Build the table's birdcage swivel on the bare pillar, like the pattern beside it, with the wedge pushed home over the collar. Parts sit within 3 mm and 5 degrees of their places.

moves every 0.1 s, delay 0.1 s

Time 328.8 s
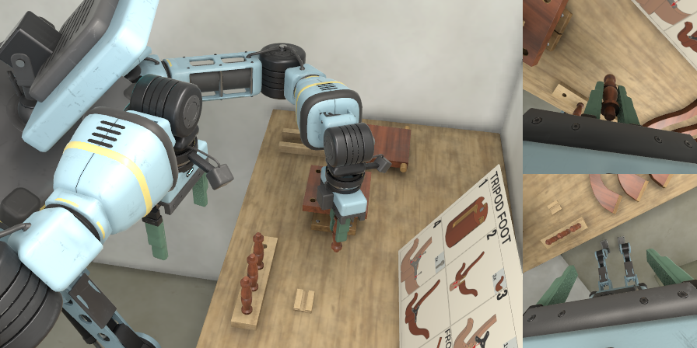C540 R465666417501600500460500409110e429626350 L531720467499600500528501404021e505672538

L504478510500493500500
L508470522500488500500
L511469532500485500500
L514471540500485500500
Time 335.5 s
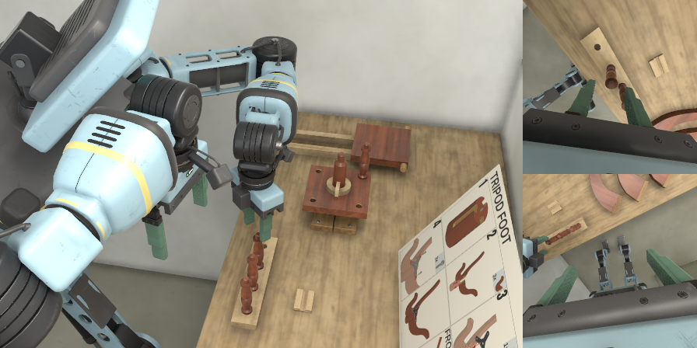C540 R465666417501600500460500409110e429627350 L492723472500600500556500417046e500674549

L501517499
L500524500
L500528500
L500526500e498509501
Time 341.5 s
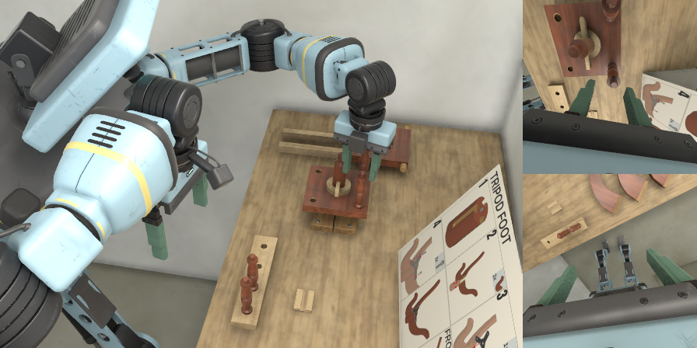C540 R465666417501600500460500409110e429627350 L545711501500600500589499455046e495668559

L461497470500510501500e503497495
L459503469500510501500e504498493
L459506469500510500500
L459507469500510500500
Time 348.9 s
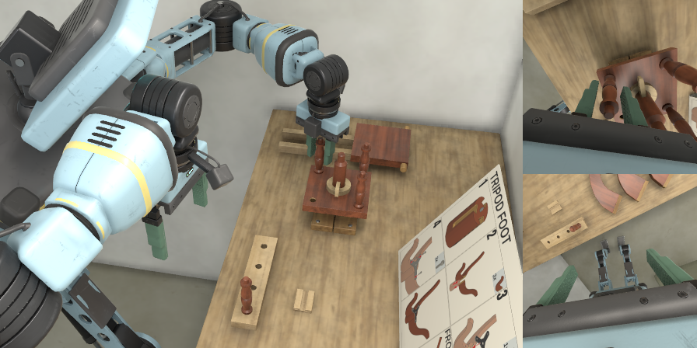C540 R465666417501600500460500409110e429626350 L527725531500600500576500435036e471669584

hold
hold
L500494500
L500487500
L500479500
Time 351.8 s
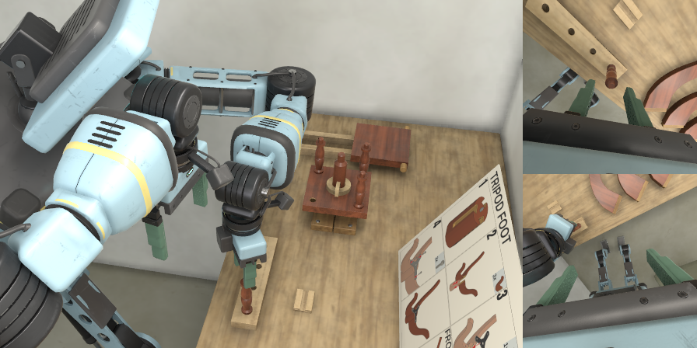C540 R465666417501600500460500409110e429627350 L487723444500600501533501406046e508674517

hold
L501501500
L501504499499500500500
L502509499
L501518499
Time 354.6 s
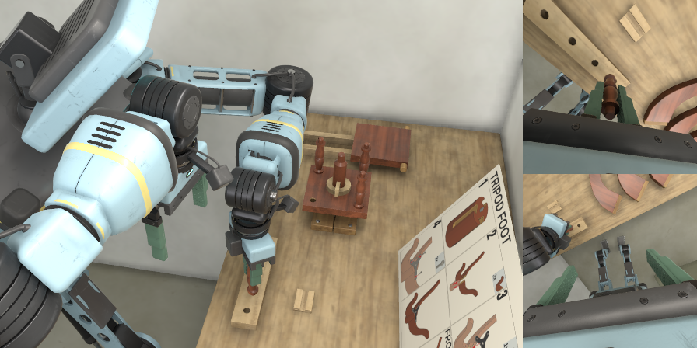C540 R465667416500600500460500409110e429627350 L492729450500600499540499408021e507678524

L523482542501490500500
L524485543501490500500
L525486543500490500500
L525487544500490500500
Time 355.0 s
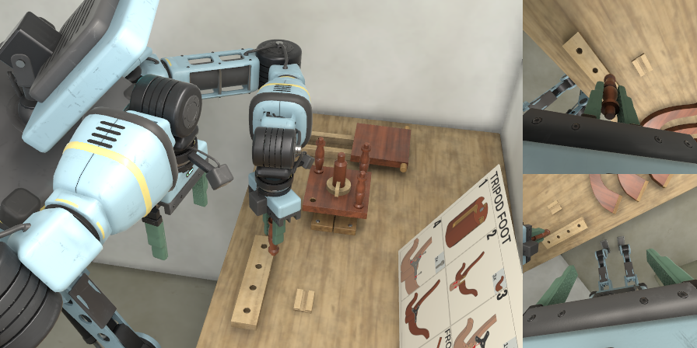C540 R465666417501600500460501409110e429627350 L502721469500600499553499415021e503673544

L525488544501490500500e480490539
L525490544501490500500
L526491543500490500500
L526495544500490500500
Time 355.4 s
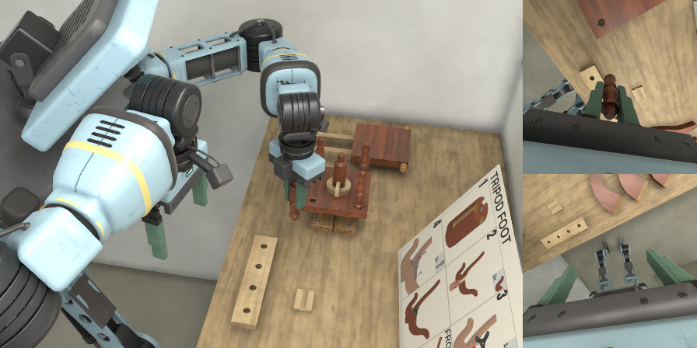C540 R465666417501600500460501409110e429626350 L511717486500600499564499423021e494670561

L524498542500490500500
L519503533501492500500
L513506522501494499500
L506505511
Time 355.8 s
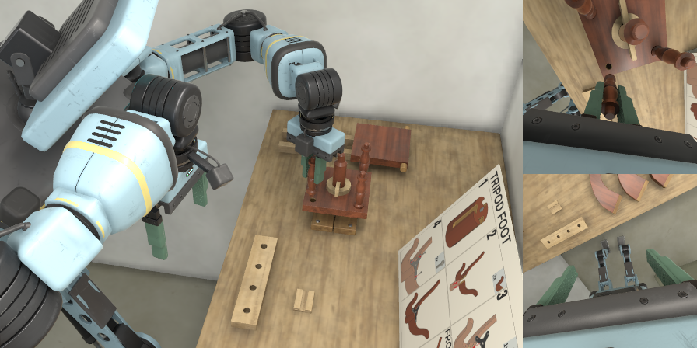C540 R465666417501600500460500409110e429626350 L521716504500600499574500433021e485669571

hold
hold
L500500499
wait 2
L499506500500500501500
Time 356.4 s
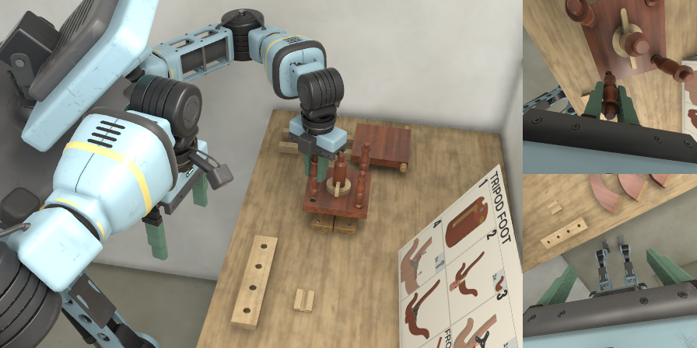C540 R465666417501600500460500409110e429626350 L523717506501600500576499435021e484669573

L499513501
L500515501
L500513501
L500510500
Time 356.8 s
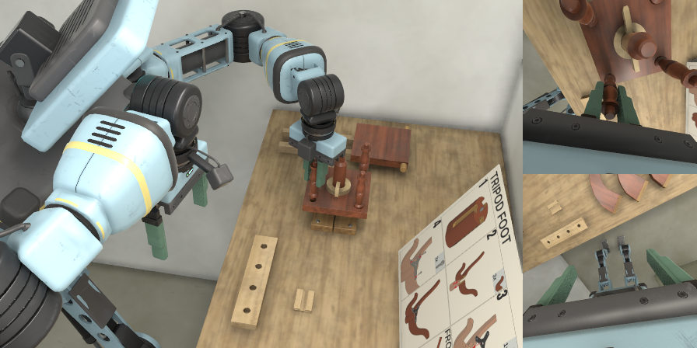C540 R465666417501600500460500409110e429626350 L522721507500600500576500435021e484671573

L500508500
hold
hold
hold
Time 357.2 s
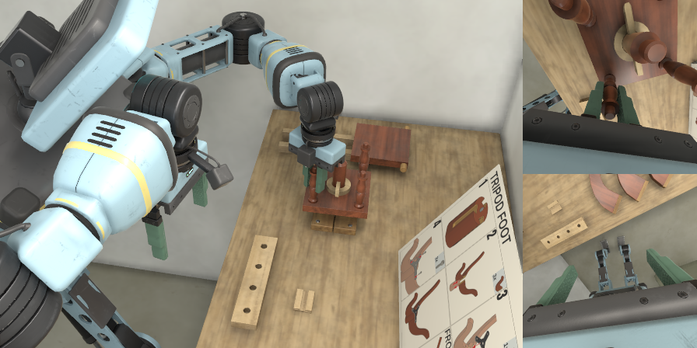C540 R465666417501600500460500409110e429626350 L522725507500600500576500435021e483671573

hold
hold
L500500500499500500525
hold
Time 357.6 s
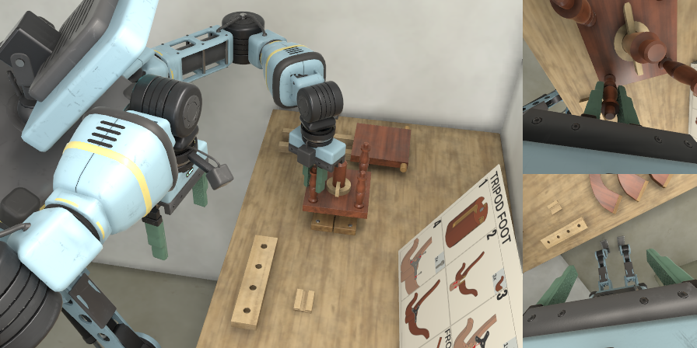C540 R465666417501600500460500409110e429626350 L522725507500600500576500435021e483671573

hold
hold
hold
hold
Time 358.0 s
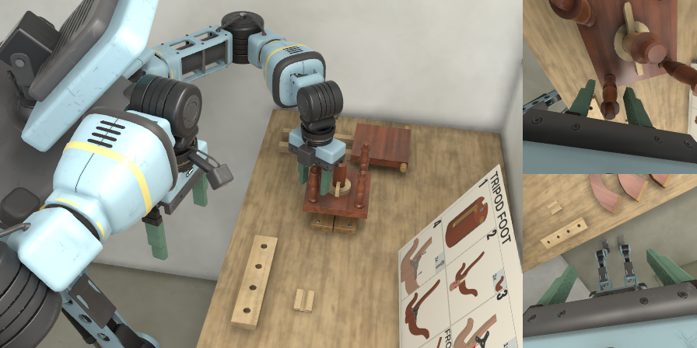C540 R465666417501600500460500409110e429626350 L522725507500600499576499435046e483671573

hold
hold
hold
L500499500
L500494500
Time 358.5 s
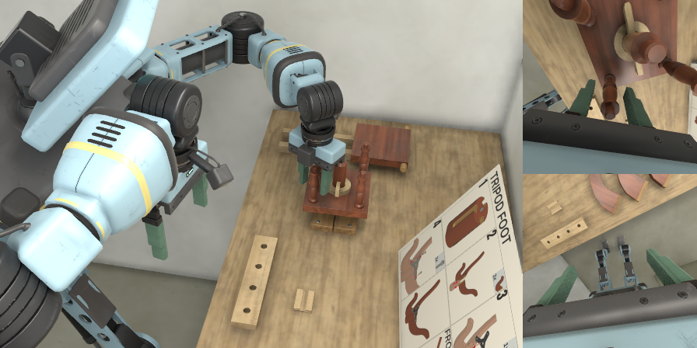C540 R465666417501600500460500409110e429626350 L522725507500600499576499435046e483671573

L500487500
L500480500
L501475500e502491498
L505471502500499500500e503489497
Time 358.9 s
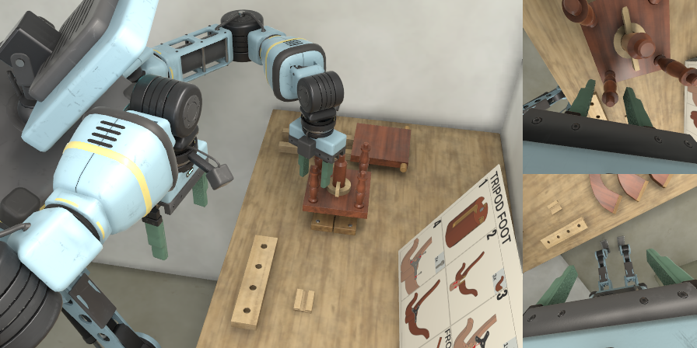C540 R465666417501600500460500409110e429626350 L522719507500600499576499435046e483670573

L510471507500497499500
L521476516499495498500
L533481525498493497492
L540488530498492496500
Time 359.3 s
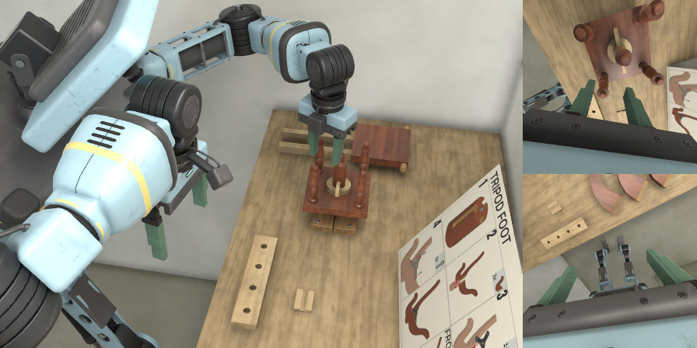C540 R465666416501600500460500409110e429626350 L529706511502600498579497439045e483667573

L542494531499492496500
L542500531499492496500
L543504531498492495500
L543509531498491495500
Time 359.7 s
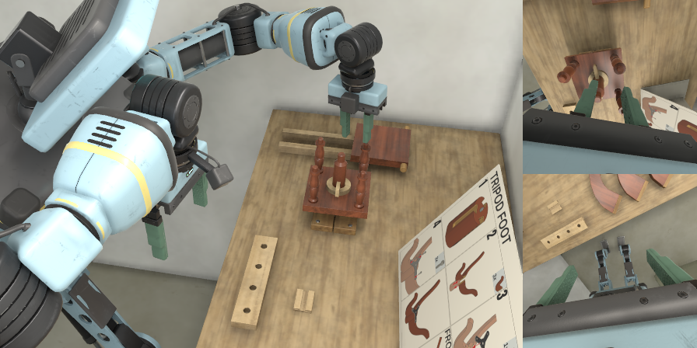C540 R465666417501600500460500409110e429626350 L547704525508600496586491450038e483667574

L542515530498491495500
L540521528498492495500e507503493
L538526527499492495500e507504492
L534533524499492495500e508507491
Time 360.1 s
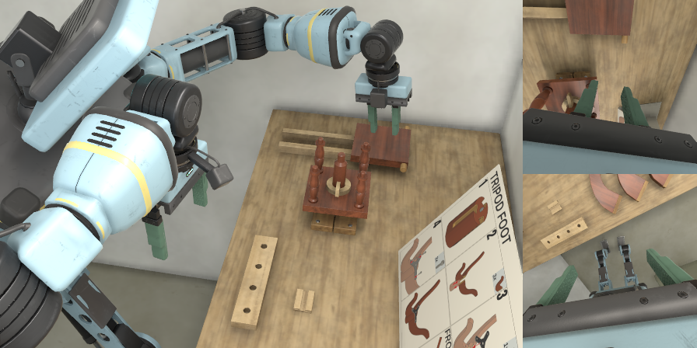C540 R465666417501600500460500409110e429626350 L565711538515599494591484462038e485668571

L529540520498492496500
L523545515498492495500
L517547510499492495500
L511540505499493496500
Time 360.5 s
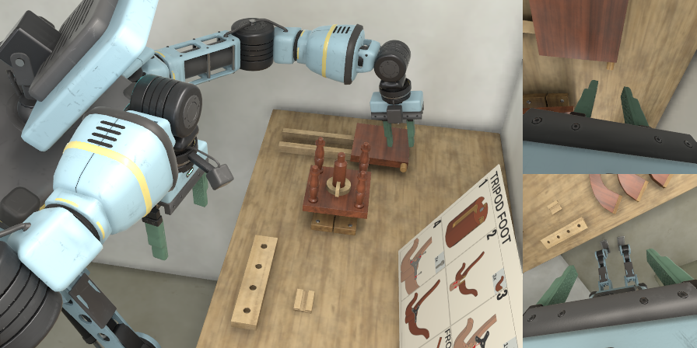C540 R465666417501600500460500409110e429626350 L576729547522597494594477473038e489672567

L506529502499495497500
L502515501
hold
hold
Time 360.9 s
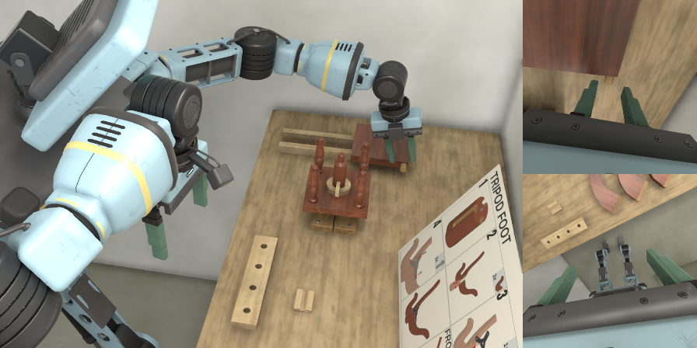C540 R465666417501600500460500409110e429626350 L579739548525597494594474479038e489677566

hold
L500502500
L501504500
L501507499
L501509499
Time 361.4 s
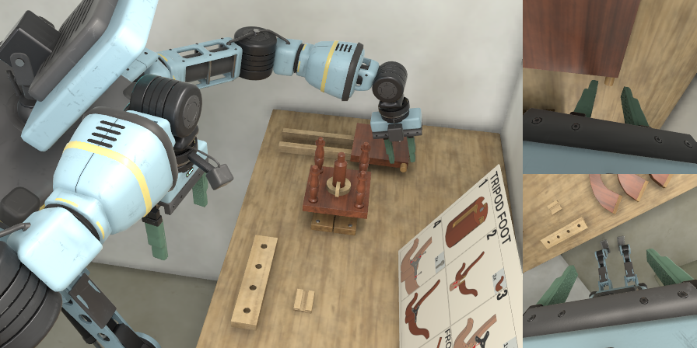C540 R465666417501600500460500409110e429626350 L579739548525597494594474479038e489677566

L502512499
L503513499
L504513500
L504512500
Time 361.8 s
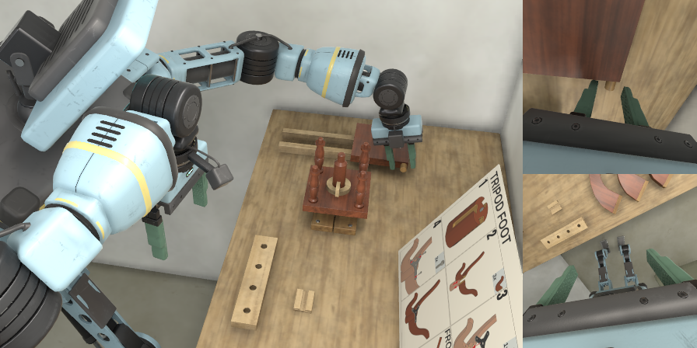C540 R465666417501600500460500409110e429626350 L580744547525597494594474479038e491679564

L502507501
L501503502
hold
hold
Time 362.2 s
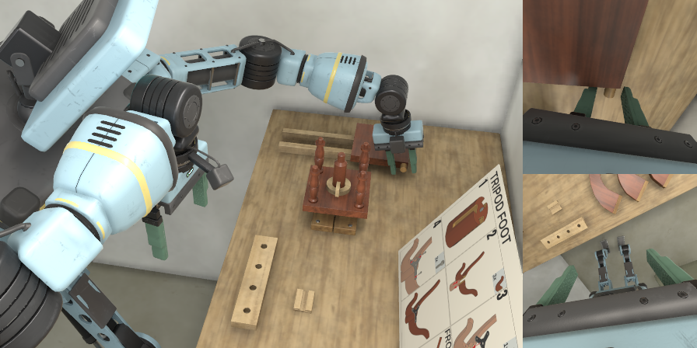C540 R465666417501600500460500409110e429626350 L581748548525597494594474479038e492681562

L500500500500500500462
hold
hold
hold
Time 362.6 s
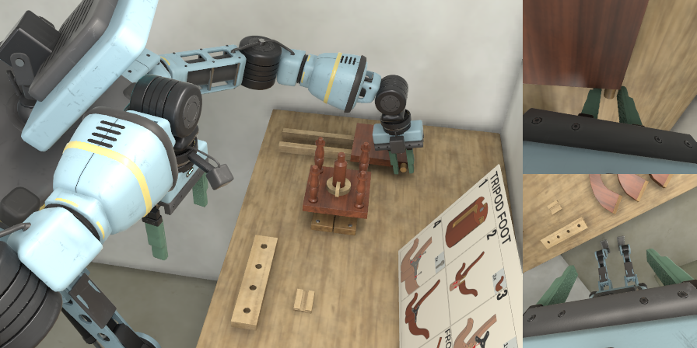C540 R465666417501600500460500409110e429626350 L581748548525597494594474479018e492681562

hold
hold
L500495500502499501500
L500489500505499503500
L500478500507499503500e507487495
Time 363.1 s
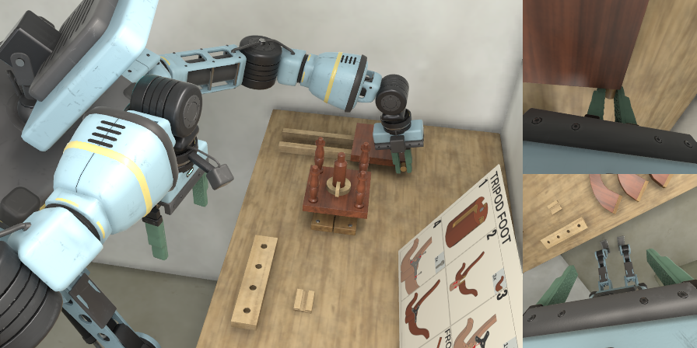C540 R465666417501600500460500409110e429626350 L581747548525597495595474480015e492681562

L499468498507499503500
L496458496
L494453491502499501500
L491453485
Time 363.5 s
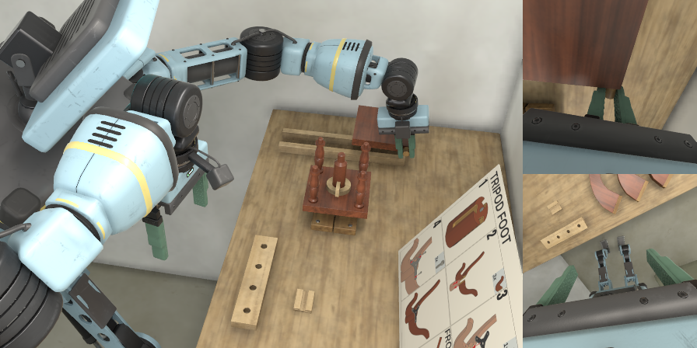C540 R465666417501600500460500409110e429626350 L580732546521598503596480479015e493675561

L488455479
L484460474
L482464469500500500500e498487503
L479469466e498488502
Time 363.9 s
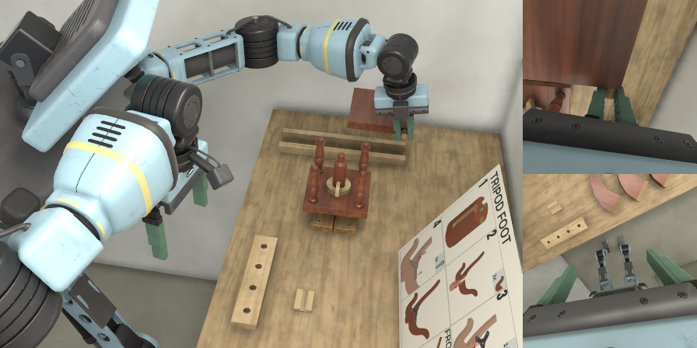C540 R465666417500600500460500409110e429626350 L574714536521598503596480480015e492669564

L477473463500499501500e501491498
L475479460e504494495
L474484458e505495493
L474488458
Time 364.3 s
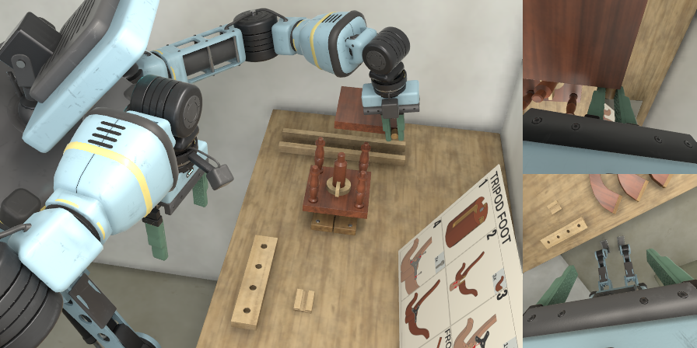C540 R465667417500600500460500409110e429627350 L564703520521598503596480481015e492665564

L473491457
L473500457
L475504459501500500500
L480509469
